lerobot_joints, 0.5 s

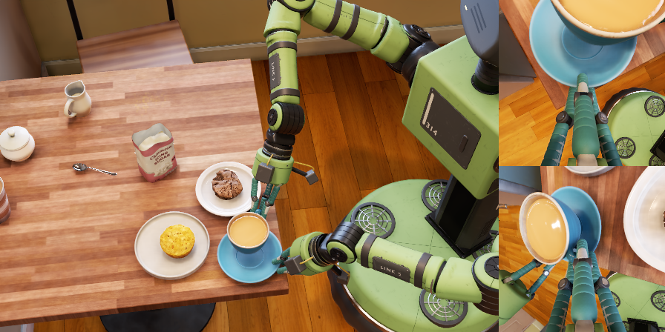R joints -57 139 51 113 80 -37 75, 551 -106 761, 51 33 -80, 14 -94 -30, 14. L joints 99 30 -107 95 91 -44 41, 564 5 715, 32 -47 -83, -47 -83 29, 13. Torso joints 466. Camera 993 564 2070, -31 -49 -81, -84 54 -1
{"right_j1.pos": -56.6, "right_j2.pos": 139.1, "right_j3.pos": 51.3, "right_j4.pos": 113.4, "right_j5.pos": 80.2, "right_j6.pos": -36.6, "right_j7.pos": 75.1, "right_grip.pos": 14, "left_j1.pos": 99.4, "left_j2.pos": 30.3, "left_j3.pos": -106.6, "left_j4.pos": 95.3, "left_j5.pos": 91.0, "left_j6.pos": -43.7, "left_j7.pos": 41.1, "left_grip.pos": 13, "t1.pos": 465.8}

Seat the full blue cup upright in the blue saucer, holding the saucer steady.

{"right_j1.pos": -59.4, "right_j2.pos": 141.5, "right_j3.pos": 51.6, "right_j4.pos": 112.2, "right_j5.pos": 75.5, "right_j6.pos": -34.8, "right_j7.pos": 79.1, "right_grip.pos": 0, "left_j1.pos": 99.5, "left_j2.pos": 30.1, "left_j3.pos": -106.6, "left_j4.pos": 95.2, "left_j5.pos": 91.2, "left_j6.pos": -44.1, "left_j7.pos": 41.0, "left_grip.pos": 0, "t1.pos": 465.4}
